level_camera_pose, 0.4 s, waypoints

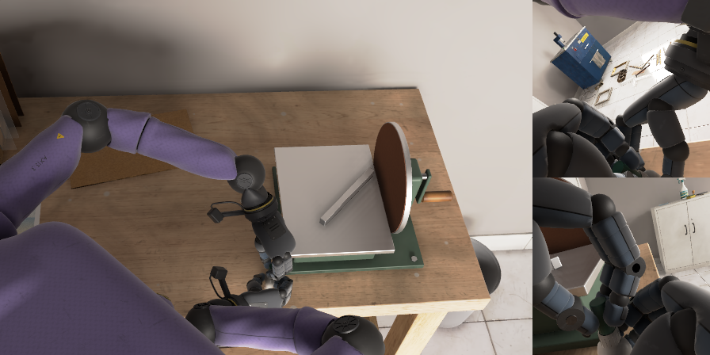R 66 1077 580, 14 57 81, 99 0 -17, 15, tips 17 21 105, 26 52 107, 7 52 107. L 64 1030 584, 4 100 -4, -64 6 76, 2, tips 17 -30 105, 26 -48 106, 7 -48 106. Camera 1104, 4 79 61, 100 -5 0
R517769395514557581599500483015t500500500i500500500m500500500 L516758396504600496436506576002t500500500i500500500m500500500

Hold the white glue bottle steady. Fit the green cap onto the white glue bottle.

R517769395514557581599500483000t498514497i500491496m500496498 L516756396504600496436505577000t501484494i500511495m500506497
